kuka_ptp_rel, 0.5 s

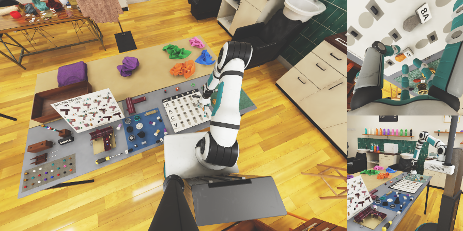R joints 16 58 105 -8 15 66, 522 -140 865, 2 -4 -100, 28 -96 5, 43, tips 0 -31 146, 112 -36 129, 17 23 147, -17 23 147, -112 -36 129. Torso joints 875. Base. Camera 4 179 1799, 42 -4 -90, -10 -100 0

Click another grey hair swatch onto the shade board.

PTP_REL {A1 -10.70, A2 -3.89, A3 7.17, A4 4.58, A5 -3.66, A6 -39.23}
GRIP(42.6)
